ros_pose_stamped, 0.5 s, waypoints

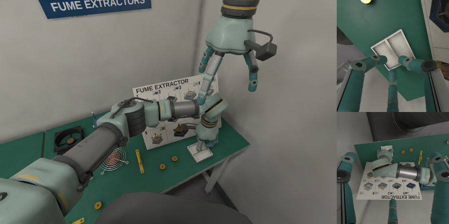R 449 -58 432, 0 0 -100, 0 100 0, 142, tips 0 -82 147, 71 41 147, -71 41 147. L 513 -74 65, 0 0 -100, 82 57 0, 26, tips 0 21 146, 18 -11 146, -18 -11 146. Base. Head 9 44. Camera 108 12 649, 71 12 -70, 16 -99 0
right_pose: {position: {x: 0.4489, y: -0.0581, z: 0.4323}, orientation: {x: -0.002, y: -1.000, z: -0.001, w: 0.001}}
right_gripper: {position: 0.1421}
right_thumb: {thumb_x: 0.0000, thumb_y: -0.0818, thumb_z: 0.1467}
right_index: {index_x: 0.0707, index_y: 0.0408, index_z: 0.1467}
right_middle: {middle_x: -0.0707, middle_y: 0.0408, middle_z: 0.1467}
left_pose: {position: {x: 0.5132, y: -0.0742, z: 0.0654}, orientation: {x: -0.465, y: -0.885, z: -0.001, w: 0.001}}
left_gripper: {position: 0.0264}
left_thumb: {thumb_x: 0.0000, thumb_y: 0.0209, thumb_z: 0.1461}
left_index: {index_x: 0.0184, index_y: -0.0108, index_z: 0.1464}
left_middle: {middle_x: -0.0184, middle_y: -0.0108, middle_z: 0.1463}
base: {forward: 0.0000, left: 0.0000, turn_left: 0.000}
head: {pan: 0.164, tilt: 0.769}

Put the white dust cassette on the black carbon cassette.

right_pose: {position: {x: 0.4489, y: -0.0582, z: 0.4324}, orientation: {x: -0.002, y: -1.000, z: -0.001, w: 0.001}}
left_pose: {position: {x: 0.5128, y: -0.0736, z: 0.0171}, orientation: {x: -0.463, y: -0.886, z: 0.000, w: -0.001}}
left_gripper: {position: 0.0269}
left_thumb: {thumb_x: 0.0000, thumb_y: 0.0210, thumb_z: 0.1461}
left_index: {index_x: 0.0193, index_y: -0.0110, index_z: 0.1471}
left_middle: {middle_x: -0.0193, middle_y: -0.0109, middle_z: 0.1470}
base: {forward: -0.0001, left: -0.0003, turn_left: 0.000}
